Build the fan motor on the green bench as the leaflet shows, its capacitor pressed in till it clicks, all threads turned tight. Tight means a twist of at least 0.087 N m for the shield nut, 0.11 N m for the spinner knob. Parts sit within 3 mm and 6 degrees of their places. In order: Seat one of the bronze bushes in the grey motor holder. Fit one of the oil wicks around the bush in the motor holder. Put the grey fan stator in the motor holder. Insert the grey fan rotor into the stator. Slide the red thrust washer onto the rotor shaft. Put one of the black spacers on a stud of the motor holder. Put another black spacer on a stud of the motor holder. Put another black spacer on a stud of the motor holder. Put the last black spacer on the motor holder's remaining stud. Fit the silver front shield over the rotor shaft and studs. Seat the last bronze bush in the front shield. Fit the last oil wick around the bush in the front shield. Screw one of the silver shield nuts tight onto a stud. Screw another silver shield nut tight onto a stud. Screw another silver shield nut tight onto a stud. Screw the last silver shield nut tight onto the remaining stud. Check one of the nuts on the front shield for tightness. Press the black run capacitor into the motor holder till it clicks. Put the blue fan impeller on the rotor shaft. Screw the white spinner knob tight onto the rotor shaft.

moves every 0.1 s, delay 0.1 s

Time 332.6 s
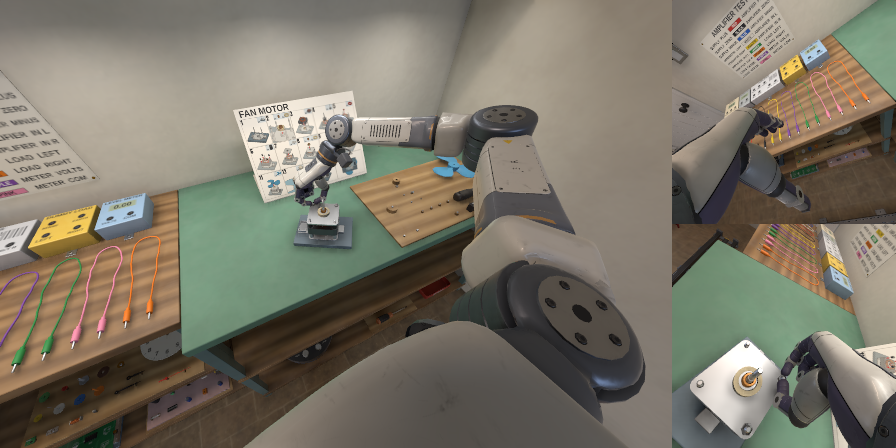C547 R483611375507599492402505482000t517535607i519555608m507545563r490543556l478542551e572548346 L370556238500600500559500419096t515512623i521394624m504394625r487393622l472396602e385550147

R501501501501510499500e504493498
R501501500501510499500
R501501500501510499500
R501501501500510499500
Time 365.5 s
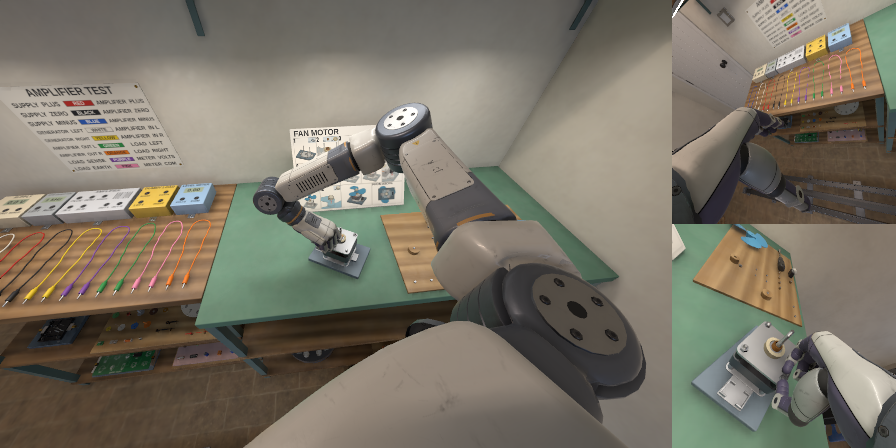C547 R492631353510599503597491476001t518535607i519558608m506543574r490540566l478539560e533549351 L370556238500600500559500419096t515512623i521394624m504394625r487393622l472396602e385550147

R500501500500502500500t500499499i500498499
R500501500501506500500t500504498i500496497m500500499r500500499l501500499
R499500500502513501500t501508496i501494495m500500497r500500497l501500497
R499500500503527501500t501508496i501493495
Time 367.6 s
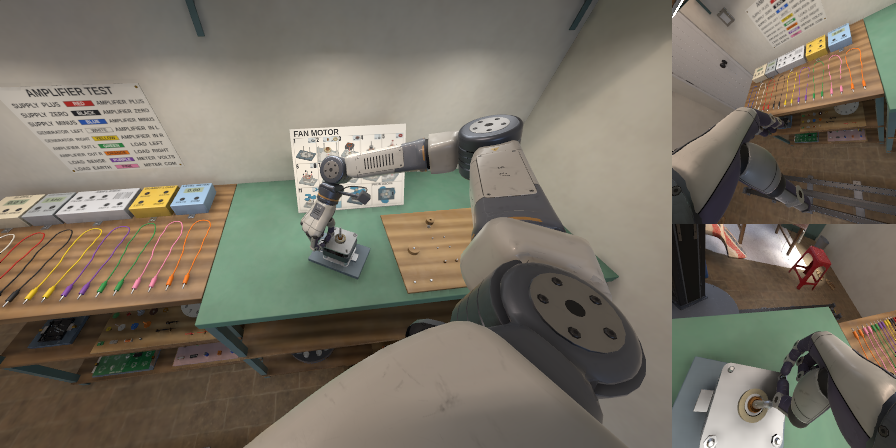C547 R491632354510599504433509426000t518535606i520556608m506545563r490542556l478541551e571552347 L370556238500600500559500419096t515512623i521394624m504394625r487393622l472396602e385549147

R500500498496463499500t500497501i500503500
R500500499495447498500
R500499499494438498500t500498500e447502511
R501499499494434498500
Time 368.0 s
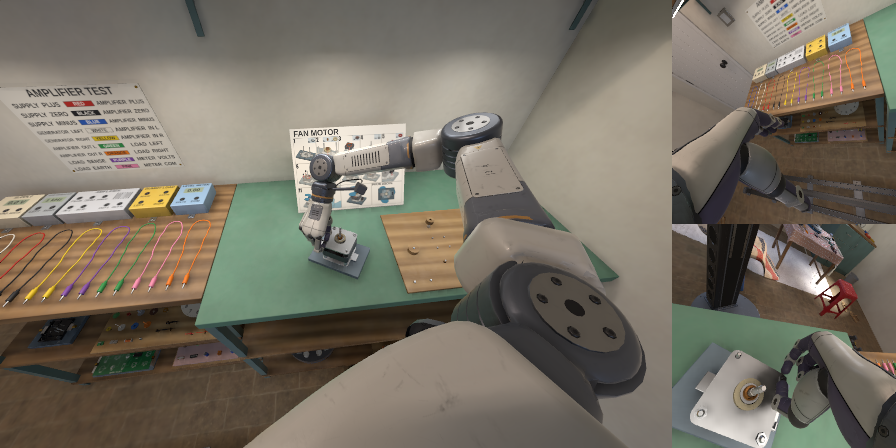C547 R491631353509599504467507406004t518533607i520558608m506545563r490542556l478541551e561552350 L370556238500600500559500419096t515512623i521394624m504394625r487393622l472396602e385549147

R501498499494434497500t500501500i499502500m500499505r500499504l501498502e447498504
R501500499494433497500m500498507l500498505
R501501499494433497500m500499509r500499507e459497500
R502502500494433497500i499501500m500500506l500500503
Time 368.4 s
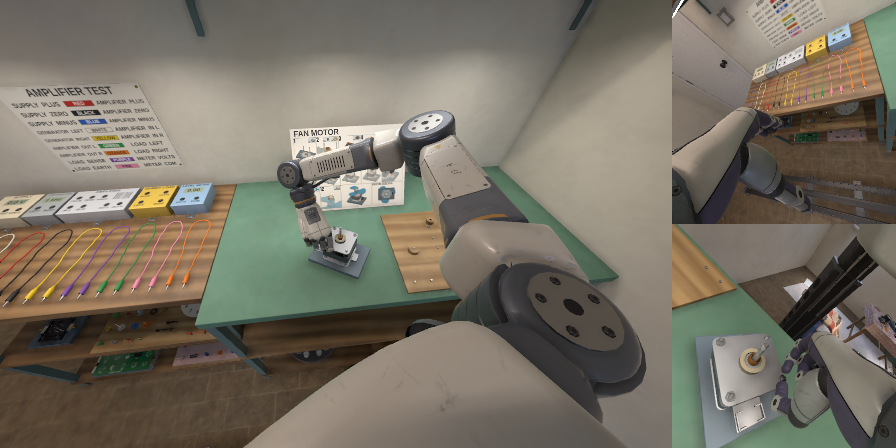C547 R492631353509600504550499413004t518533607i519560608m506543567r490541559l479539554e542552352 L370556238500600500559500419096t515512623i521394624m504394625r487393622l472396602e385549147

R502501500494438497500m500501504r500499505l501500502e477489498
R501501500496458497500r500500502l501500502
R500500500499481498500r500500502
Rm500500501l500500502
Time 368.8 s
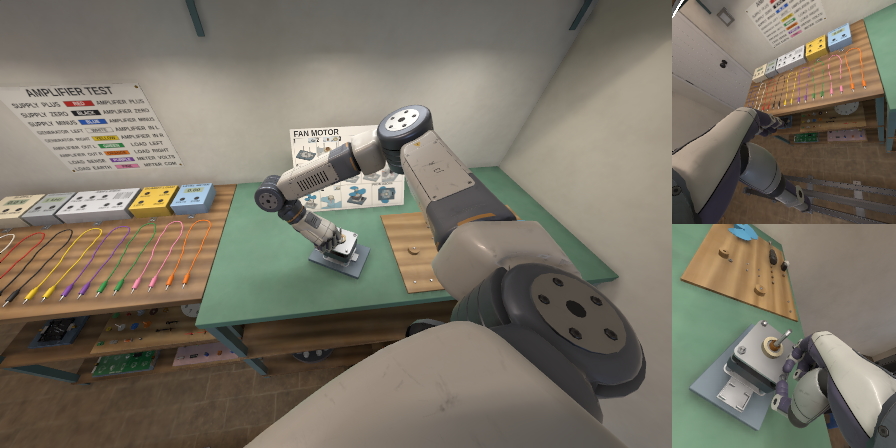C547 R492631353509600503596492473004t518533607i518561608m506543573r490540565l479539557e533550351 L370556238500600500559500419096t515512623i521394624m504394625r487393622l472396602e385549147

hold
R500500500500500500500
R500500500t500505500i501495500
hold
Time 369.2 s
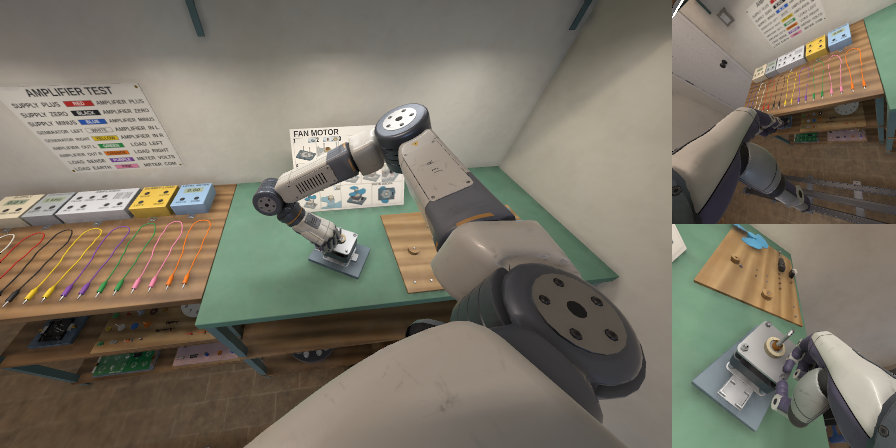C547 R492632353510599504597491476004t518533607i518561608m506543574r490540566l478539559e533550351 L370556238500600500559500419096t515512623i521394624m504394625r487393622l472396602e385549147

Ri501495500
Rt500498499
R501501500500504500500t500501498i500497498
R500501500501509501500t501504496i501494496m500500497r500500497l501501498
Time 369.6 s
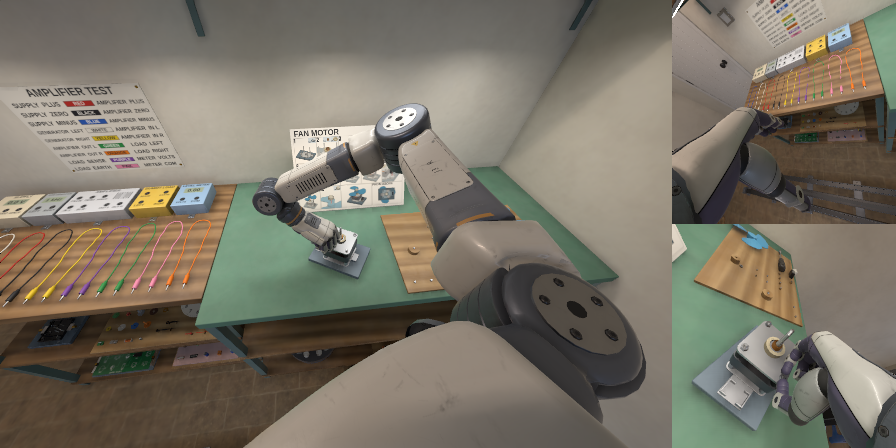C547 R492631353510599503597491476000t517535607i519557609m506543574r490540566l478539559e533550351 L370556238500600500559500419096t515512623i521394624m504394625r487393622l472396602e385549147

R499500500502520501500t501508495i501492495
R499500500504534501500i501493496m500500497l501501497
R499500500505548502500t501508496i501492496m500500497r500500497l501500498e516507502
R498500501506558502500m500500497l500500498
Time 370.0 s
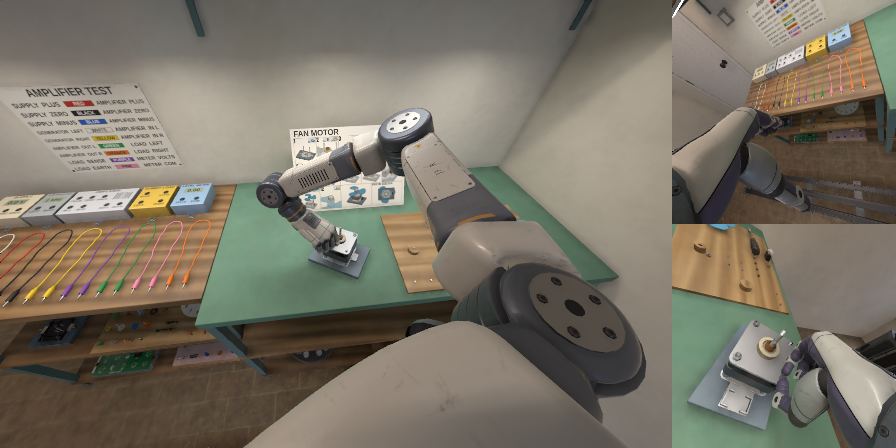C547 R492632353510599504585494447000t518535606i519556607m506544571r490540563l479540557e535551351 L370556238500600500559500419096t515512623i521394624m504394625r487393622l472396602e385549147

R498500501506563503500m500500497r500500497l500500498e534504501
R498500501506565503500m500500497r500500497l500500498
R499500502506566503500e549498497 Le500500501
R499499501506565502500t501508496m500500497r500501497l500501498
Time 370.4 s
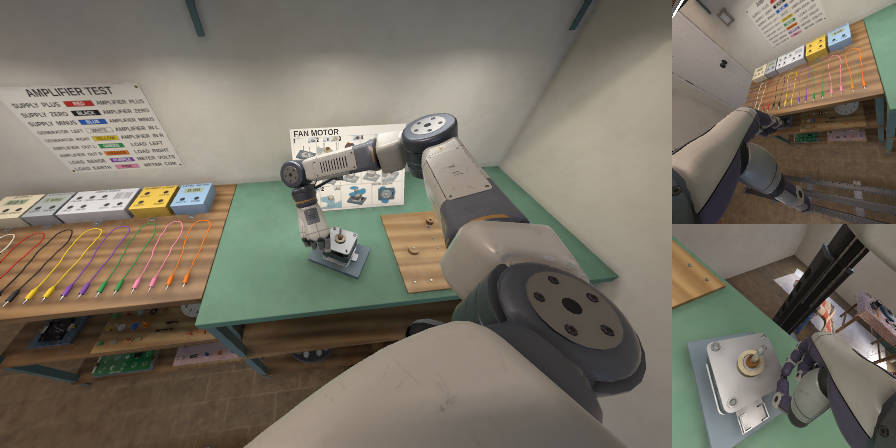C547 R491632353510599504520502402000t518536606i519555607m507544567r490540560l479540554e546553352 L370556238500600500559500419096t515512623i521394624m504394625r487393622l472396602e385549146

R499499501506563502500
R499499501506558502500e552496488
R500499501504544503500m500501498r500501498l500501498 Le499501501
R500499500502524502500
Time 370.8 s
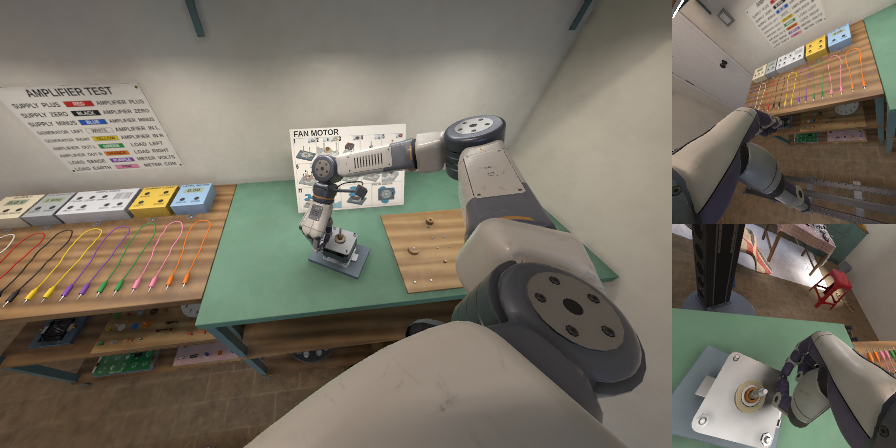C547 R491632353511599503444509418000t518536606i519555608m507544565r490541557l478541552e565553349 L370556238500600500559500419096t515512623i521394624m504394625r487393622l472396602e385550146

R499499499501508501500
Ri502492495r500502499
hold
Rt500506498i501494497r500501500
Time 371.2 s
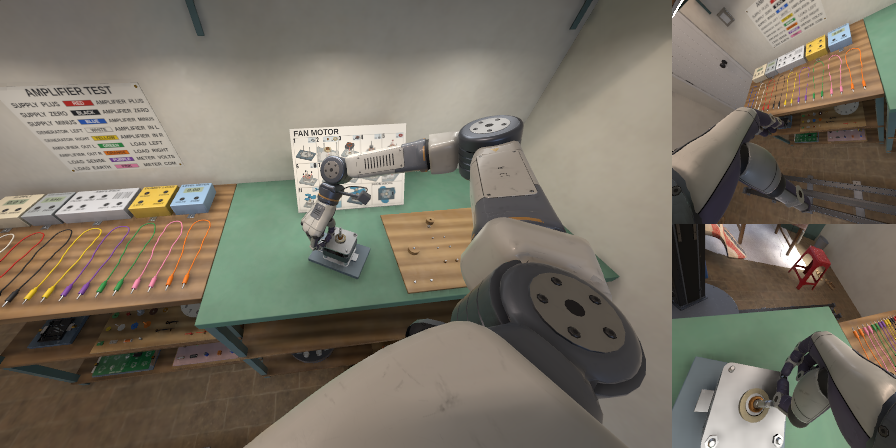C547 R491632353510599503433509426000t518536606i519555608m507545563r490543556l478542551e571552347 L370555238500600500559500419096t515512623i521394624m504394625r487393622l472396602e385549147

Rt500502499i500498499r500499500
R500499499500496500500t500499500i499501500
R500500499498481500500t500497500i499504500r500499500e483499506
R500500499497463499500t500497500
R500500499495447498500
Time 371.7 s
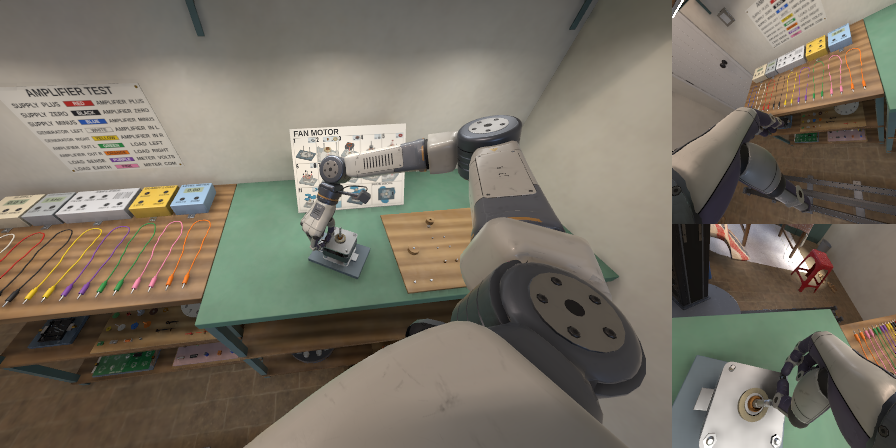C547 R491631353510599503439509422001t518534606i519556608m507545563r490542556l478542551e569552347 L370556238500600500559500419096t515512623i521394624m504394625r487393622l472396602e385549147

R500499498494439498500t500501500i500503500m500499504r500500503l500499503e447502511
R500498498493434497500t500501500m500500506r500499504
R501499499494433497500m500500506r500498507l501498506e446497505
R501500499494433497500m500500506l501499503
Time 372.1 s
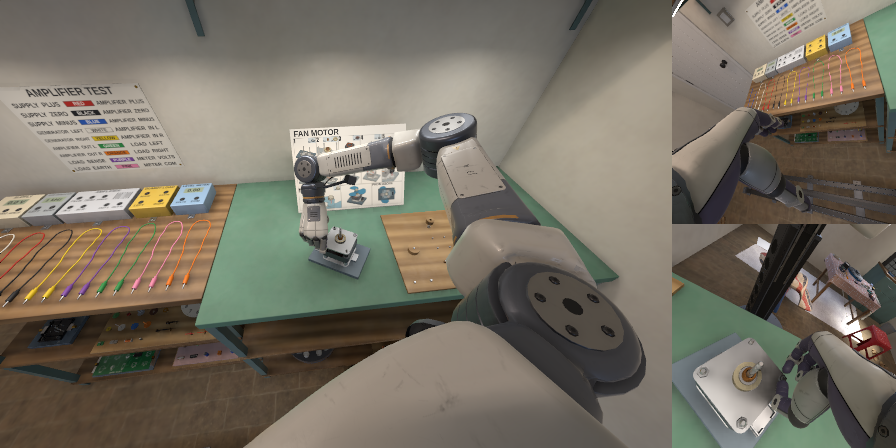C547 R491631353509600503508503400004t518533606i518560608m507544566r490542558l478541553e551553351 L370556238500600500559500419096t515512623i521394624m504394625r487393622l472396602e385549147

R502501500494433497500m500499505r500500504l500500503e461496500
R502501500494433497500r500500502l500500502
R502501501494437497500m500500502r500500502e476490498
R501501500496458498500r500500502l500500502
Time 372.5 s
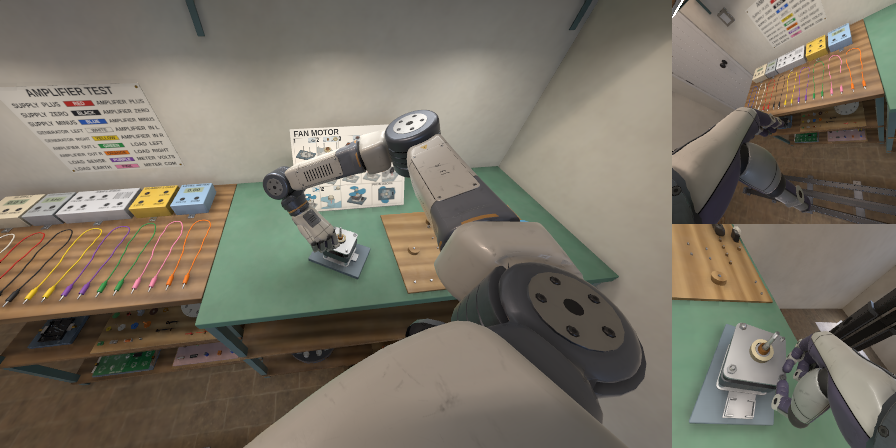C547 R492632353509600503581495442004t518533606i518561608m507543573r490540564l478540557e537552352 L370556238500600500559500419096t515512623i521394624m504394625r487393622l472396602e385549147

hold
R500500500500496500500l501500501
Rl501499501
hold
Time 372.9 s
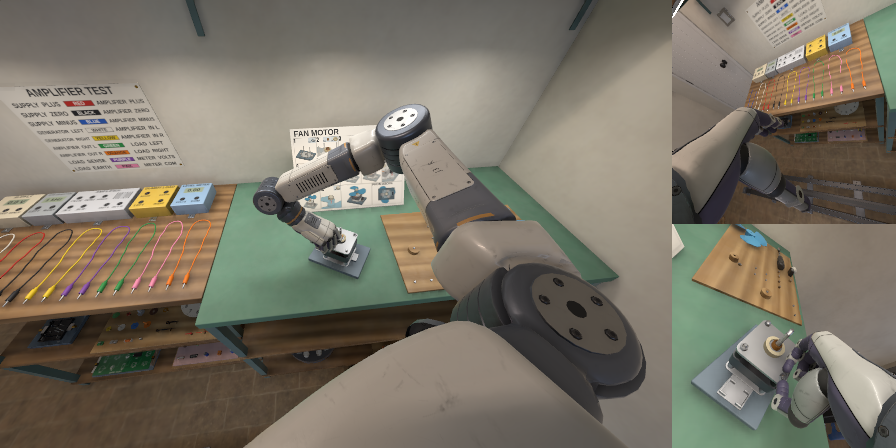C547 R492632353509600503597492475004t518533606i518561608m507544574r490540566l478540559e533550351 L370556238500600500559500419096t515512623i521394624m504394625r487393622l472396602e385549147

Rt500504501i500495500m500500501
R501500500
Rt500504500i501494499
Rt500498499i500499499
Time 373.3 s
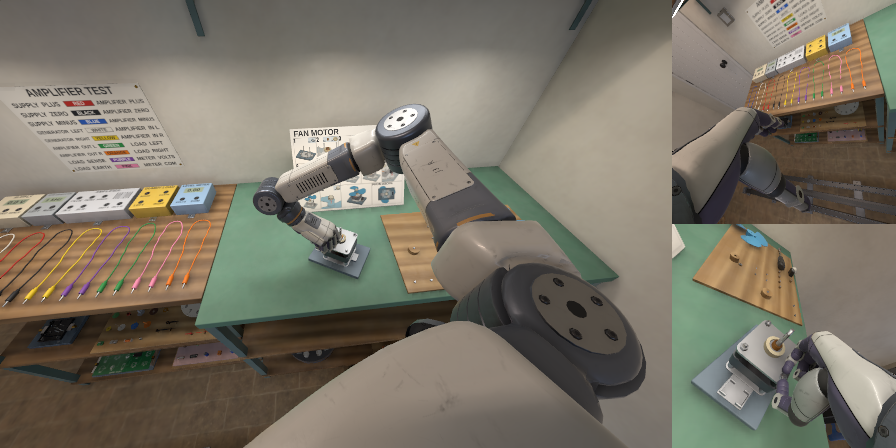C547 R492632353509600503597492476000t518535607i518558608m507543574r490540566l479539560e533550351 L370556238500600500559500419096t515512623i521394624m504394625r487393622l472396602e385549147

R500500501501504500500t501502498i501497498m500500499l500500499
R500500500501509500500t501505496i501494496m500500497r500500497l500500498
R499500500502520500500t501508496i501492496l501500497
R499501500503534501500i501493496m500500497
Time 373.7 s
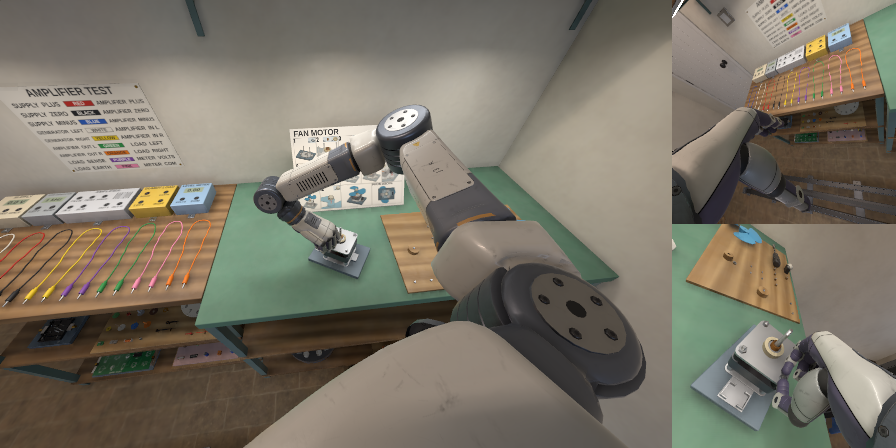C547 R492631353510599504595492469000t518535606i519556607m507544573r490540564l479539558e533550351 L370556238500600500559500419096t515512623i521394624m504394625r487393622l472396602e385549147

R499501500505548502500t501508496i502492496m500500497r500500497l501501497e516506502
R499501500506558502500m500500497
R498501501506563502500m500500497r499500497l500500498e532504501
R499501501506565502500m500500497r499500497l500500498
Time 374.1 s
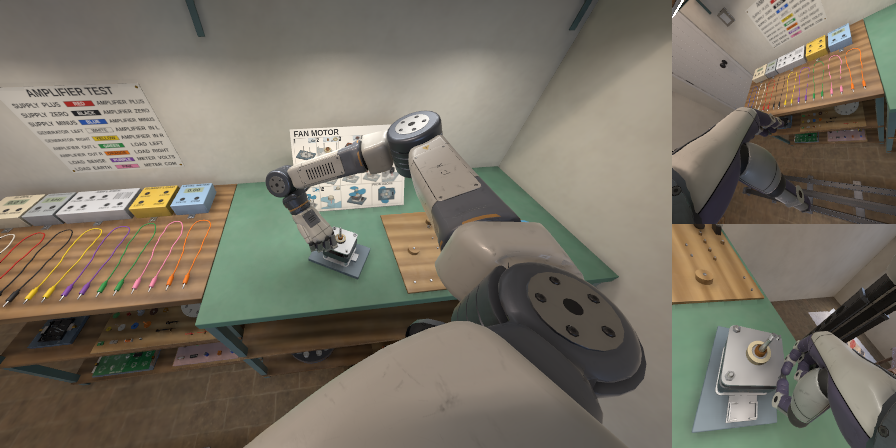C547 R492632353510599504558498418000t518535606i520556607m507544569r491540561l479540555e539553352 L370556238500600500559500419096t515512623i521394624m504394625r487393622l472396602e385549147

R499500502506565503500e549500497
R500500502506566503500t500509496m500500497r500501497l500501498
R500500502506562503500e555495491
R500501501506558502500m500500497l500501498
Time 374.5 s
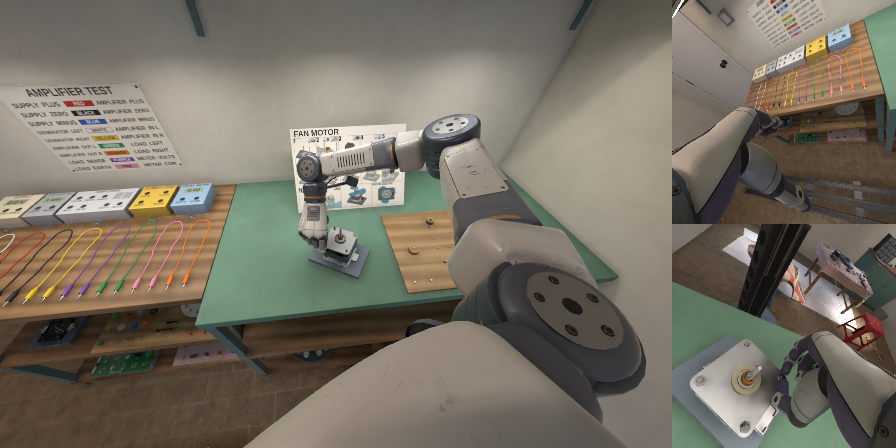C547 R491632353510599503477506403000t518535606i520556608m507544566r490541558l479540553e555553351 L370556238500600500559500419096t515512623i521394624m504394625r487393622l472396602e385549147

R500501501504544502500
R500501500502525501500m500501498r500501499l500501499
R500501499501508501500
R500501499
